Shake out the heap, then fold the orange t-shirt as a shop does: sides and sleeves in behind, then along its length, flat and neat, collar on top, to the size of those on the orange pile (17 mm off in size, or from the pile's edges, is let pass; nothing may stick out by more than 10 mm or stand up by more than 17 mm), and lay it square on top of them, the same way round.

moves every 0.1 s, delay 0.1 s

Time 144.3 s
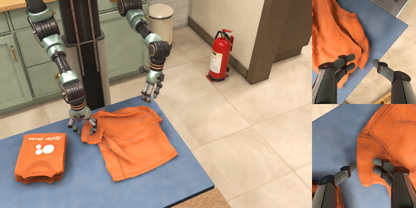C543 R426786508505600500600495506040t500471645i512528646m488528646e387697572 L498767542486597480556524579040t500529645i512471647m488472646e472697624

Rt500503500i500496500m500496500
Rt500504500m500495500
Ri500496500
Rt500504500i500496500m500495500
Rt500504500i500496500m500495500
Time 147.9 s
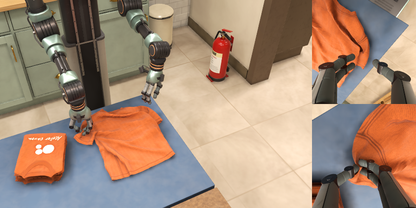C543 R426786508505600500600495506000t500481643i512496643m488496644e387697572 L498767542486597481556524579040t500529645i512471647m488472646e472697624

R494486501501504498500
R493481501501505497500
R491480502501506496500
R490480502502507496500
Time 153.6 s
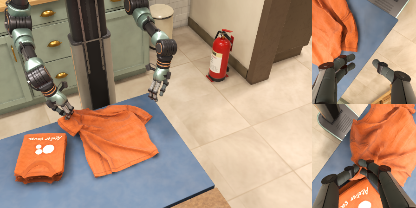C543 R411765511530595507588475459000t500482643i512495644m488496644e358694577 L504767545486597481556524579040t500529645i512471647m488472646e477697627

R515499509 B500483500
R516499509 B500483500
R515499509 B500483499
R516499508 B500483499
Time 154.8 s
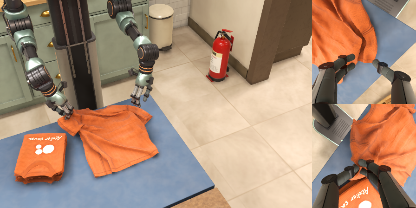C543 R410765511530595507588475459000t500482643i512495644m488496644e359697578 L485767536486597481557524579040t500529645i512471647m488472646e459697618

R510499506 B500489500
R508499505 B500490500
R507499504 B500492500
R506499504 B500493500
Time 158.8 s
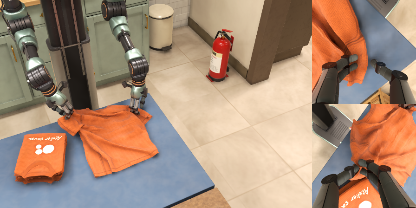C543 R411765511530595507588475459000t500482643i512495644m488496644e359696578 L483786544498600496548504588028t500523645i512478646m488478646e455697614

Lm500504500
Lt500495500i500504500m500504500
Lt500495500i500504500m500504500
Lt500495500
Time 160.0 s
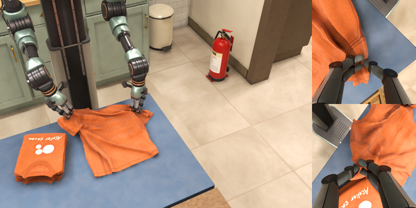C543 R411765511530595507588475459000t500482643i512495644m488496644e359696578 L483786544498600496548504588000t500506646i512491646m488491646e454697613

Lt500495500i500504501
Li500505500m500505500
Lt500498499i500501500
Li500500499m500506499
Lt500491496i500506498m500505498
Lt500480490i500515494m500513494
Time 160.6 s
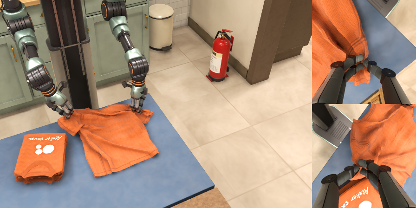C543 R411765511530595507588475459000t500482643i512495644m488496644e359696578 L483786544498600496548504588000t500504646i512492647m488493647e454697613

Lt500471482i500522489m500520489
Lt500469479i500524487m500523487
hold
Lm500522488
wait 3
L500498503500499500500
L500493503499498501500
L500486503498498502500
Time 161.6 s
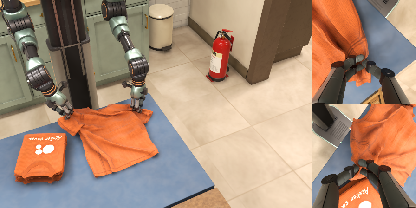C543 R411765511530595507588475459000t500482643i512495644m488496644e359696578 L483785545498600496547504588000t500503646i512492647m488494646e454697614

L501481502497497503500
L501479503497495504500
L502479504496494505500
L502479504496493507500
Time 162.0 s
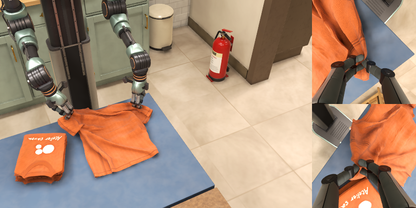C543 R411765511530595507588475459000t500482643i512495644m488496644e359696578 L483778545494599492542510590000t500503646i512492647m488494646e455697620

L502480505497492508500
L503480505497491508500
L504481505497490508500
L502484505497492507500
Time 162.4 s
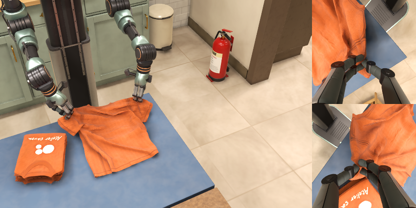C543 R411765511530595507588475459000t500482643i512495644m488496644e359696578 L484770547484598486529518594000t500503646i512492647m488494646e460697626

L502487504498494505500
L500494503499497503500
hold
hold
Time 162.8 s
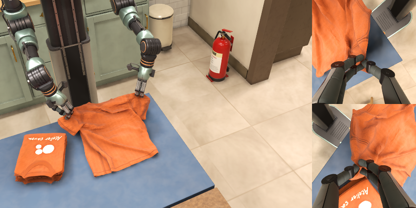C543 R411765511530595507588475459000t500482643i512495644m488496644e359696578 L485766548479596482521522595000t500503646i512492647m488494646e463697629

hold
L500499501
hold
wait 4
R500493498500502499500 L501493499499498501500
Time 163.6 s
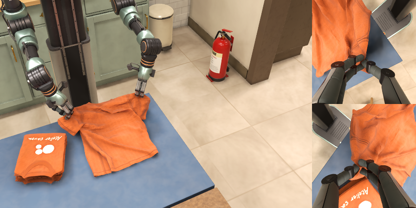C543 R411765511530595507588475459000t500482643i512495644m488496644e359696578 L485766548479596482521522595000t500503646i512492647m488494646e463697629

R501487495501505498500 L504486496498496502500
R503479492501508496500 L507478494497493504500
R504473489501510495500 L509473492496490505500
R504470488502511494500 L510470491496489506500
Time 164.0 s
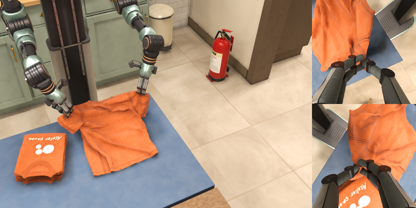C543 R412758508535593505582471450000t500482643i512495644m488496644e358697577 L488758545477594477511526596000t500503646i512492647m488495646e468696631

R504470487502511494500 L510469490496489506500
R504471487502511494500 L509469489495489506500
R504471487502511494500 L509470489495489505500
R505471487502511494500 L509470490496490505500
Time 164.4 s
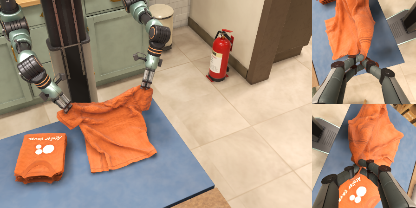C543 R414746502543590501570467437000t500482643i512495644m488496644e354697573 L492746540474591467493532594000t500503646i512492647m488495646e477695633

R505470487502510495500t500523489 L509470489496490506500
R506471486502508495500 L509470489497492506500
R506471485502505495500 L510470488497495505500
R506471485503503496500 L510470487498497505500
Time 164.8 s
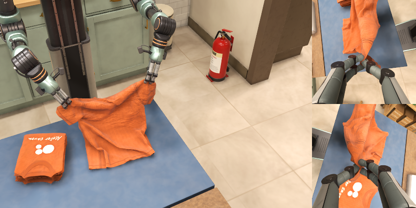C543 R417734496550587498560464428000t500482643i512495644m488496644e353698567 L496734535471587460480535591000t500503646i512492647m488495646e486693633

R506470485503502496500 L509471487499498505500
R506470485503502496500 L509470487499498505500
R506471486504502496500 L509471487499498505500
R507471486504502496500 L509470487499498505500
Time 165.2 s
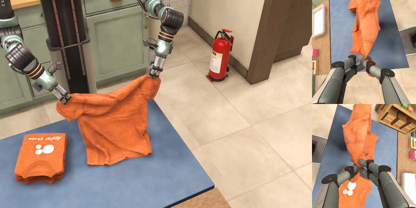C543 R420722490554584501556465425000t500482643i512495644m488496644e353697556 L500722529466584458475535590000t500502646i512492647m488495646e496690628

R507471486503502496500 L509471486499498505500
R507472485503502496500 L509472486499498505500
R507471485503502496500 L509472486499498504500
R508472485503502496500 L508472485499498504500
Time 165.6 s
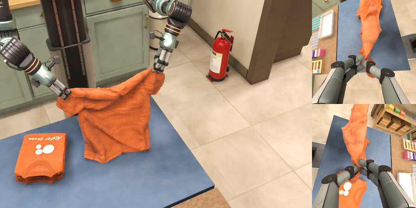C543 R424709483559580503551466421000t500482643i512495644m488496644e354696545 L504709522461581456469534589000t500502645i512492647m488495646e503688621

R508472485503502496500 L508471485499498505500
R507472485503502497500 L508472485499497505500
R508472484503502497500 L508472485499497505500
R508472484503502496500 L508472484498498505500
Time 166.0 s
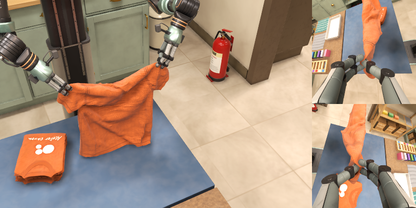C543 R427699477562578505548467419000t500482643i512495644m488496644e357692535 L507699516458578454464533588000t500502645i512492647m488495646e508685612

R508472484503502496500 L508472484499498504500
R508472485503502496500t500523489 L508472484499498504500
R508473485503502496500 L507473484499498504500
R507478488503502497500 L506478487499498504500
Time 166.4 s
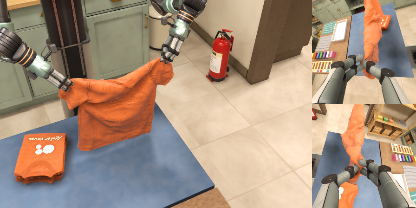C543 R431688470567574507544468416000t500482643i512495644m488496644e360688525 L511688509454575452460532586000t500502645i512492647m488495646e512681603

R505483491502502498500 L504484491499499503500
R503490496 L502491496t500472481
hold
hold
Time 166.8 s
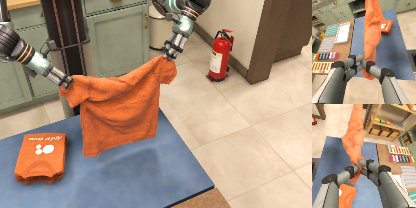C543 R433684467568573507542469415000t500482643i512495644m488496644e362686521 L513684506453573451459531586000t500502645i512492647m488495646e513679600

hold
hold
hold
hold
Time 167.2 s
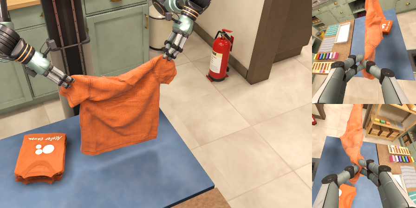C543 R433684467568573507542469415000t500482643i512495644m488496644e362686522 L512684506453573451459531586000t500502645i512492647m488495646e513679600

hold
hold
hold
hold
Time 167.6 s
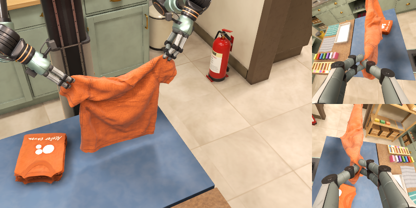C543 R433684467568573507542469415000t500482643i512495644m488496644e362686522 L512684506453573451459531586000t500502645i512492647m488495646e513679600

hold
hold
R498499501 L499499502
hold
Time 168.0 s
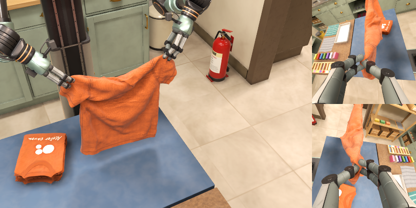C543 R433684467568573507542469415000t500482643i512495644m488496644e362686522 L512684506453573451459531586000t500502645i512492647m488495646e513679600

hold
L498498501
hold
hold
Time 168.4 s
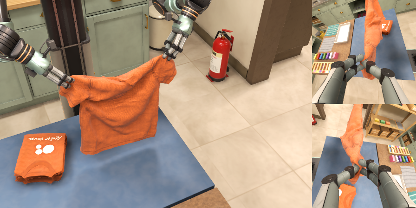C543 R432684467568573507542469415000t500482643i512495644m488496644e361686522 L512684506453573451459531586000t500502645i512492647m488495646e513679600

hold
hold
hold
hold
